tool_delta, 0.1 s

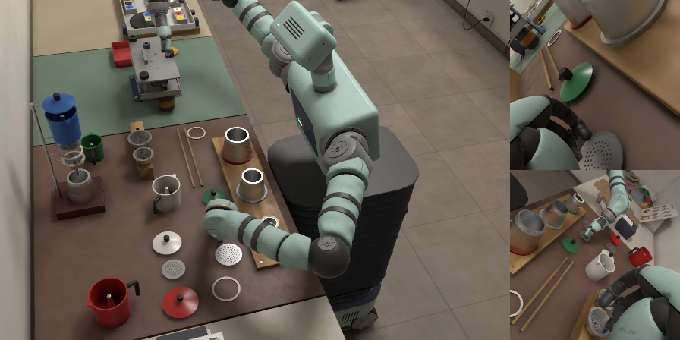R -232 919 1425, 0 100 0, 20 0 -98, 36, tips 13 6 95, 13 73 95, 5 37 62. L -56 1176 939, 0 100 0, 28 0 -96, 26, tips 13 -12 91, 13 -66 91, 5 -37 57. Base. Camera 1177, 3 70 71, 100 -4 0

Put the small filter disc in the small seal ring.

R500500500500500500501t500499500i500500500m500500500 L500500501500500500484t500495499i500505499m500500499 B500500500
